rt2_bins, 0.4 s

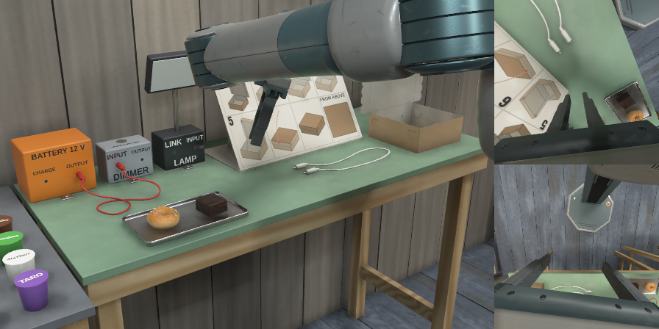R 362 -110 332, 0 0 -100, 0 100 0, 128. L 725 150 99, 11 29 -95, -94 35 0, 30. Base. Camera -399 702 522, 84 -40 -36, -43 -90 -2

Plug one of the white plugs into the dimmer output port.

0 128 128 128 128 128 128 0 126 64 118 127 128 184 196 128 128 128
